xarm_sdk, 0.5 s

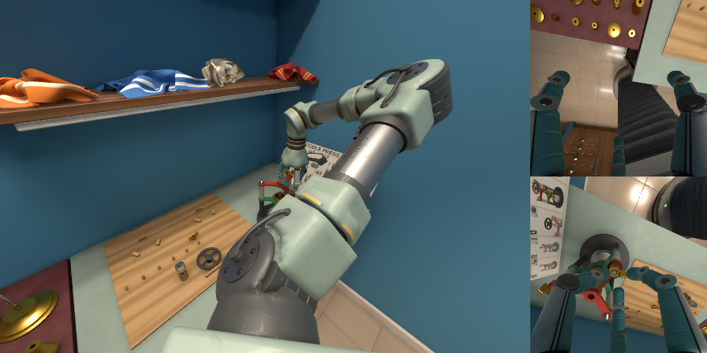R -9 -651 252, 0 0 -100, 75 67 0, 28, tips 0 -23 147, 19 11 147, -19 11 147. L 451 -29 325, 0 0 -100, 0 -100 0, 142, tips 0 82 147, 71 -41 147, -71 -41 147. Base. Head -84 32. Camera 32 -93 634, 9 -84 -53, -99 -10 0
right.set_servo_cartesian([-9.1, -650.6, 252.0, 180.0, -0.1, 131.8])
right.set_gripper_position(169)
right.move_thumb(0.0, -22.6, 146.8)
right.move_index(19.2, 10.8, 146.7)
right.move_middle(-18.9, 11.1, 146.5)
left.set_servo_cartesian([451.3, -29.2, 324.6, -179.9, 0.2, 0.1])
left.set_gripper_position(850)
left.move_thumb(0.0, 82.0, 146.6)
left.move_index(71.1, -41.0, 146.5)
left.move_middle(-71.1, -41.0, 146.5)
base.move(0.0, 0.0, 0.0)
head.move(-84.0, 32.1)

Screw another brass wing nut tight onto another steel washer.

right.set_servo_cartesian([-11.7, -653.4, 252.5, 179.9, -0.2, 203.2])
right.set_gripper_position(173)
right.move_thumb(0.0, -22.4, 146.7)
right.move_index(19.5, 10.9, 146.9)
right.move_middle(-19.2, 11.2, 146.6)
left.set_servo_cartesian([451.3, -28.8, 325.1, -179.9, 0.1, 0.1])
base.move(0.1, 0.0, 0.0)
